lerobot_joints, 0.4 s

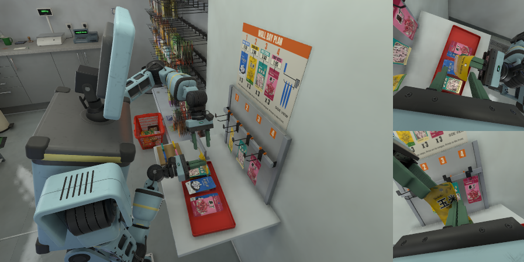R joints 21 0 -57 119 -75 -63 -119, 427 2 1012, 100 -4 6, -3 -100 -7, 1. L joints 127 36 -102 110 113 -60 162, 438 52 1068, -2 -43 -90, -100 -5 5, 50. Torso joints 463. Base. Camera 207 -622 1674, 24 77 -59, 96 -29 0
{"right_j1.pos": 21.5, "right_j2.pos": 0.1, "right_j3.pos": -57.4, "right_j4.pos": 119.5, "right_j5.pos": -75.3, "right_j6.pos": -63.1, "right_j7.pos": -118.5, "right_grip.pos": 1, "left_j1.pos": 127.1, "left_j2.pos": 36.1, "left_j3.pos": -102.2, "left_j4.pos": 110.1, "left_j5.pos": 113.0, "left_j6.pos": -59.8, "left_j7.pos": 162.3, "left_grip.pos": 45, "t1.pos": 462.6, "forward.pos": 0.0, "left.pos": 0.0, "turn_left.pos": 0.0}

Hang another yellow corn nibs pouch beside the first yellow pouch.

{"right_j1.pos": 21.5, "right_j2.pos": 0.2, "right_j3.pos": -57.4, "right_j4.pos": 119.5, "right_j5.pos": -75.2, "right_j6.pos": -63.1, "right_j7.pos": -118.5, "right_grip.pos": 2, "left_j1.pos": 125.6, "left_j2.pos": 34.9, "left_j3.pos": -103.0, "left_j4.pos": 110.2, "left_j5.pos": 111.0, "left_j6.pos": -58.1, "left_j7.pos": 163.3, "left_grip.pos": 12, "t1.pos": 462.6, "forward.pos": 0.1, "left.pos": 0.0, "turn_left.pos": 0.0}
